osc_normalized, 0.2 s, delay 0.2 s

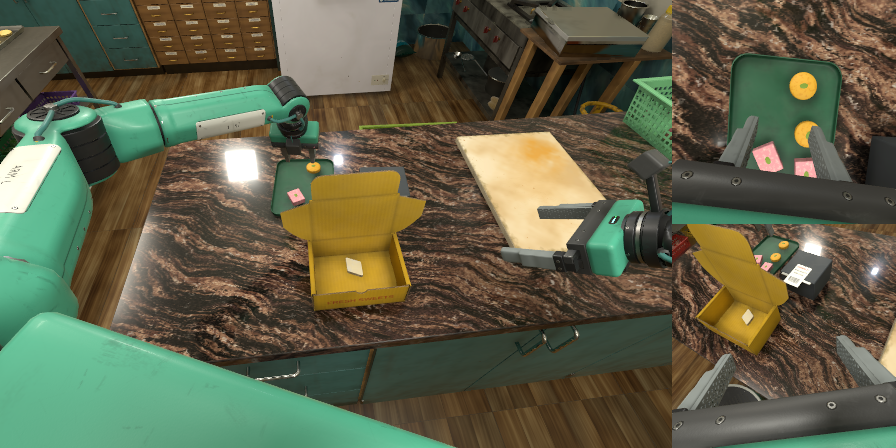R 507 -177 1174, 37 67 -64, 87 -50 -1, 110. L 747 306 1018, 29 7 -95, 23 -97 0, 55. Base. Head 17 51. Camera 129 22 1571, 60 18 -78, 29 -96 0

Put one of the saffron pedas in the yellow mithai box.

[0.000, 0.000, 0.000, 0.000, 0.000, 0.000, -1.00, 0.062, -0.014, -0.012, 0.000, 0.000, 0.000, 0.00, 0.000, 0.000, 0.001, 0.000, 0.000]
